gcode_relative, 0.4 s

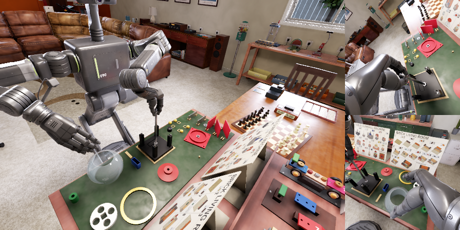R 413 -293 244, -5 54 -84, 100 8 0, 96, tips 15 -12 123, 21 106 124, 4 106 125, -13 107 122, -28 104 102. L 471 -10 247, 0 0 -100, 17 -99 0, 1, tips 15 -38 124, 24 -56 126, 6 -53 125, -10 -40 65, -21 -39 59. Base. Camera 918 -409 680, -53 61 -59, 72 69 7

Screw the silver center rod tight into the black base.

T1 G91 G1 X0.1 Y0.4 Z0.0
T2 G91 G1 X-1.1 Y0.7 Z0.4 A-0.2 B-0.5 C-47.7 S0.0
T2 M100 (thumb) 0.0 -5.2 -2.9
T2 M100 (index) -0.8 3.5 -2.2
T2 M100 (middle) -0.9 2.1 -2.2
T2 M100 (ring) 0.0 0.1 -2.5
T2 M100 (little) 0.5 0.0 -2.4
